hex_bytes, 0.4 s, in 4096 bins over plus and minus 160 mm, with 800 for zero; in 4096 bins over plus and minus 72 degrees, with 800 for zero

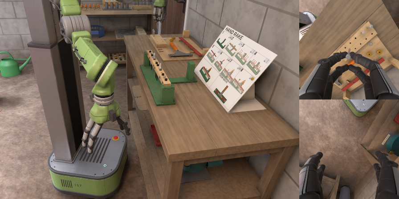R -123 551 615, 0 100 0, 77 0 64, 126, tips 18 -74 147, 18 74 147, -18 74 147, -18 -74 147. L 85 416 1671, 1 100 1, 54 -1 84, 2, tips 19 8 147, 18 -10 147, -18 -7 146, -18 5 146. Base. Camera 1399, 2 54 84, 100 -4 0

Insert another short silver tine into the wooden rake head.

7FE7FC8028008008000008008008008008008008008008008008008004FB4A26C8800800800FFF800800800800800800800800800800800800800800800
